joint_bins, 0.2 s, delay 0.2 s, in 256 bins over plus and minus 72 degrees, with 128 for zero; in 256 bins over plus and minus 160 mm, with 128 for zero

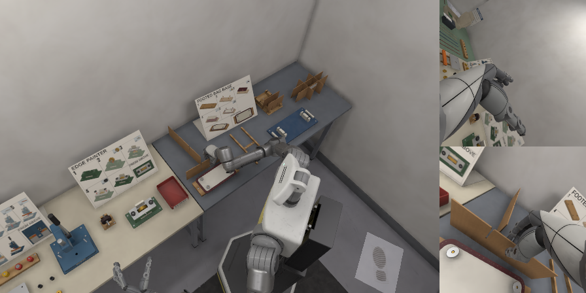R joints 13 43 -39 124 3 -94 77, 536 -296 93, 3 -2 -100, 89 -46 4, 14, tips 16 35 134, 26 66 135, 7 65 136, -11 45 66. L joints -20 56 29 134 64 -18 103, 508 452 488, 57 -81 17, -82 -57 2, 104, tips 9 10 133, 25 -112 135, 7 -113 135, -11 -113 131. Torso joints 807. Base. Camera 146 596 1735, 19 -51 -84, -91 -41 4

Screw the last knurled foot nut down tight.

128 128 128 128 128 128 128 54 128 128 128 128 128 128 128 128 128 128 127 129 128 128 128 128 128 128 128 255 128 128 128 128 128 128 128 128 128 128 128 128 128 128 128 128
